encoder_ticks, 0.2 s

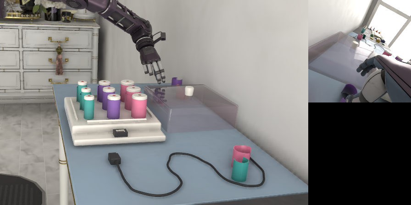R joints 86 25 -123 52 63 -78 141, 636 -326 85, 27 -15 -95, -10 -99 13, 53, tips 13 7 105, 20 72 105, 5 72 105, -8 34 55, -18 33 50. Torso joints 659. Base. Camera 249 -1611 418, 27 92 -30, 96 -26 7
3030,2327,648,2639,2763,1159,3654,53,13,7,105,20,72,105,5,72,105,-8,34,55,-18,33,50,659,0,0,2048

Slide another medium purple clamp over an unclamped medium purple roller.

3004,2299,659,2577,2765,1164,3643,53,13,7,105,20,72,105,5,72,105,-8,34,55,-17,33,50,660,0,0,2048
